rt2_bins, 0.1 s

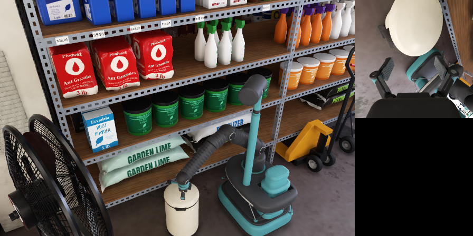R 21 601 496, 35 -23 -91, 70 -58 42, 94. Camera -1162 1204 1917, 76 -36 -54, -45 -89 -3

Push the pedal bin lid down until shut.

1 128 128 128 128 128 128 5
